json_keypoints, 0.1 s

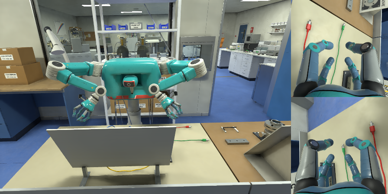R 401 -319 127, 40 -64 -65, -24 62 -75, 40, tips 0 -27 123, 26 0 123, 0 27 123, -27 0 123. L 413 293 131, 39 63 -67, 25 62 74, 40, tips 0 27 123, 26 0 123, 0 -27 123, -27 0 123. Base. Camera 1263 80 582, -93 2 -36, 3 100 -2
{"right": {"points": [352.9, -242.0, 205.2, 408.4, -337.4, 149.3, 394.2, -300.3, 104.2], "thumb": [0.0, -26.6, 123.5], "index": [26.4, 0.0, 123.2], "middle": [0.0, 26.8, 122.9], "ring": [-26.5, 0.0, 122.8]}, "left": {"points": [366.5, 217.3, 210.9, 421.1, 312.1, 153.2, 405.8, 274.5, 108.6], "thumb": [0.0, 26.6, 123.2], "index": [26.4, 0.0, 122.9], "middle": [0.0, -27.1, 123.4], "ring": [-26.7, 0.0, 123.2]}, "base": [0.0, 0.0, 0.000]}

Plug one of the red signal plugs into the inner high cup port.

{"right": {"points": [349.7, -254.6, 195.0, 396.9, -352.3, 135.7, 375.3, -317.8, 91.9], "thumb": [0.0, -27.0, 123.4], "index": [26.1, 0.0, 123.2], "middle": [0.0, 27.0, 122.9], "ring": [-26.7, 0.0, 122.9]}, "left": {"points": [363.5, 235.3, 201.2, 409.6, 332.1, 139.7, 387.4, 297.0, 96.7], "thumb": [0.0, 26.1, 123.2], "index": [26.5, 0.0, 122.8], "middle": [0.0, -27.2, 123.3], "ring": [-27.4, 0.0, 123.1]}}
